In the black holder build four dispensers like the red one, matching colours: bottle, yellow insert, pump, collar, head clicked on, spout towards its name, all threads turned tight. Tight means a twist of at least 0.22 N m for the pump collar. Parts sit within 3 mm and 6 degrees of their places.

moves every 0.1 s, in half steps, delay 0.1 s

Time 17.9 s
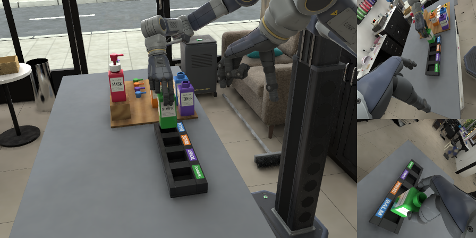C528 R485614504500600501519501402050t515514624i523579625m506579625r490542556l478542551e496580602 L533567412500600500570500429096t515512623i523394624m506394625r490460566l479461560e607556418

R522498407e486476415
R522498407e494478412
R520498405e500478408
R520500405
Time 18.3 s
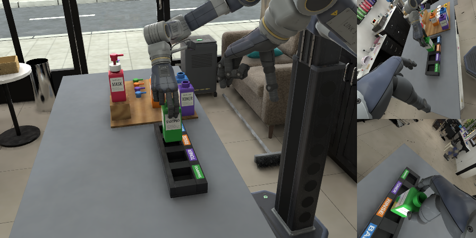C528 R489614483500600501519501402050t515514624i523579625m506579625r490542556l478542551e494575583 L533567412500600500570500429096t515512623i523394624m506394625r490460566l479461560e607556418

R520502405
R520502407
R518504419
R515506431
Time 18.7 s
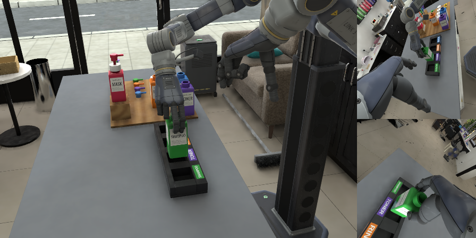C528 R493614461500600501519501402050t515514624i523579625m506579625r490542556l478542551e497571563 L533567412500600500570500429096t515512623i523394624m506394625r490460566l479461560e607556418

R513506447
R510506460
R505504476
R503504486
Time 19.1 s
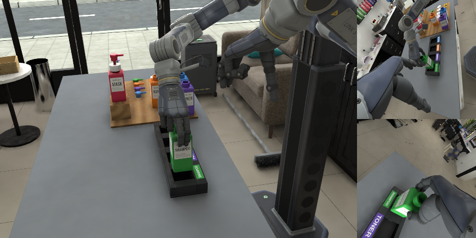C528 R496616448500600500519500402050t515514624i523579625m506579625r490542556l478542551e503568549 L533567412500600500570500429096t515512623i523394624m506394625r490460566l479461560e607556418

hold
hold
hold
R502498504
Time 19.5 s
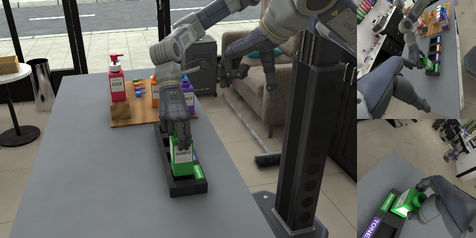C528 R496617446500600500519500402050t515514624i523579625m506579625r490542556l478542551e505567547 L533567412500600500570500429096t515512623i523394624m506394625r490460566l479461560e607556418

hold
R504502502500498500500
R504508504
R502512504e502498494
R502514504
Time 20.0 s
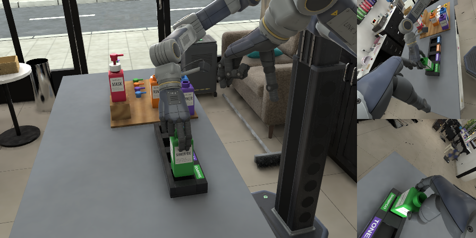C528 R496618446500600500519500402050t515514624i523579625m506579625r490542556l478542551e505568547 L533567412500600500570500429096t515512623i523394624m506394625r490460566l479461560e607556418

R502518504
R504526502
R502528502
R502526504
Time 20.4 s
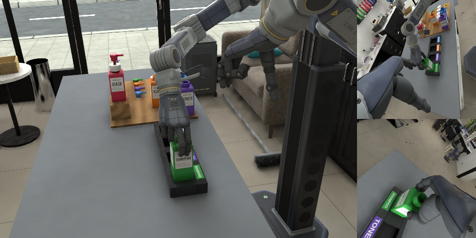C528 R496623446500600500519500402050t515514624i523579625m506579625r490542556l478542551e506569547 L533567412500600500570500429096t515512623i523394624m506394625r490460566l479461560e607556418

R502518504
R502514504t500524495r500501500
hold
hold
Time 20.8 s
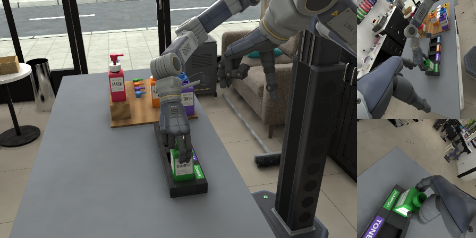C528 R496627446500600500519500402050t515514624i523579625m506579625r490543556l478542551e507571546 L533567412500600500570500429096t515512623i523394624m506394625r490460566l479461560e607556418

hold
Rt501518497i499491499m500491498
R502494502t500506500i500497500m500497500
R502484502t500499500i500501500m500501500
R502470504t500498500i500502500m500502500
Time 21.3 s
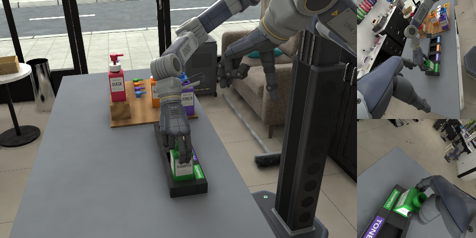C528 R496627446500600500519500402051t514513624i523580625m506580625r490543556l478542551e507571546 L533567412500600500570500429096t515512623i523394624m506394625r490460566l479461560e607556418

R502450506t500498500i500504500m500503500
R501436514t500497500i500504500m500504500
R504436544t501489500i500511500m500511500r500498503l501498502e462484542
R504450578r500499503l500499503
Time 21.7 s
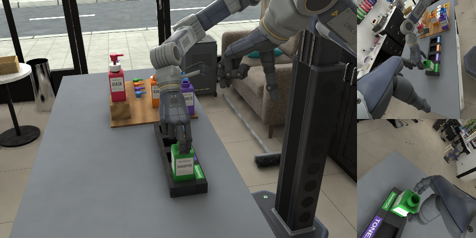C528 R496618447500600500519500402058t514510624i524584625m506583626r490543556l478542551e504568548 L533567412500600500570500429096t515512623i523394624m506394625r490460566l479461560e607556418

R505472600r500498506l500498505
R505488610r500499505
R507496614r500500504l500500502e477528601
R507498612r500500502l501500502e485524599
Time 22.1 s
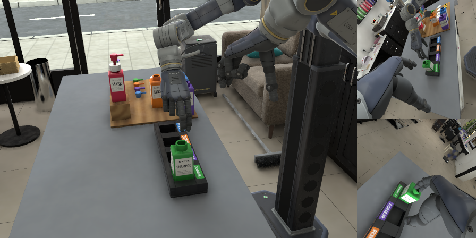C528 R497611466499600500519500402077t515500624i524593625m506593626r490541562l478540556e495572568 L532567413500600500570500429096t515512623i523394624m506394625r490460566l479461560e607556418

R507500612r500500502e495524598
R507500612l500500502e505526598
R507500612r500500502e513526597
R507500612l500500501e522524595
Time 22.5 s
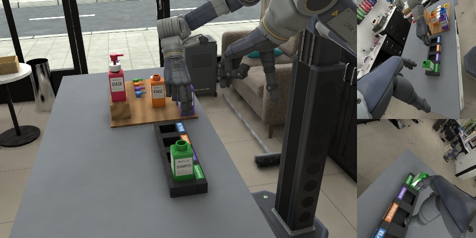C528 R498610490499600500519500402078t515500624i524593625m506593626r490541565l479540558e494577591 L533567412500600500570500429096t515512623i523394624m506394625r490460566l479461560e607556418

R505500612e530522595
R505500612e538520594
R507500612e548520592
R507500612e556518589
